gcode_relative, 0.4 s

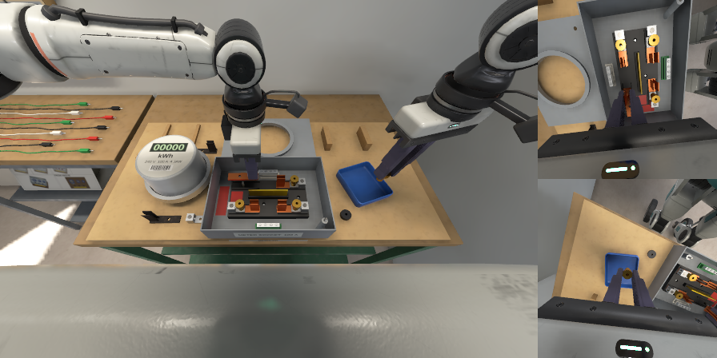R 373 -268 142, 1 0 -100, -27 96 0, 22. L 397 39 107, 0 1 -100, -100 -2 0, 12. Base. Head 0 57. Camera 140 -1 474, 54 0 -84, 0 -100 0

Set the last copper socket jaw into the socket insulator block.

T1 G91 G1 X0.0 Y0.0 Z0.0 A0.0 B0.0 C0.0 S0.0
T2 G91 G1 X-0.1 Y-3.6 Z-16.0 A-0.3 B0.0 C-0.6 S0.0
